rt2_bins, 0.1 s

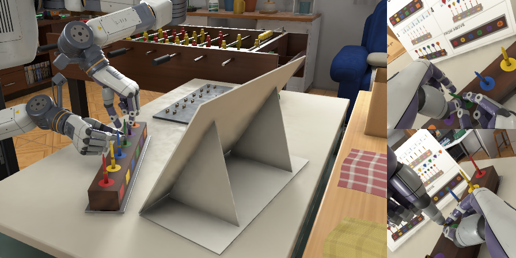R 438 127 74, 62 73 -28, 76 -65 0, 0, tips 15 37 124, 16 54 125, 6 45 65, -10 42 57, -22 41 52. L 443 136 108, 2 1 -100, -90 -44 -2, 4, tips 15 -33 124, 16 -61 126, 7 -44 74, -10 -40 66, -21 -39 59. Base. Camera 1098 -397 448, -58 71 -40, 78 63 0

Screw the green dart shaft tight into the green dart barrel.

0 128 128 128 128 128 128 255 128 128 128 128 128 128 128 128 128 128 128 128 128 128 128 128 128 128 128 128 128 244 128 128 128 128 128 128 128 128 128 128 128 128 128 128 128 128 128 128
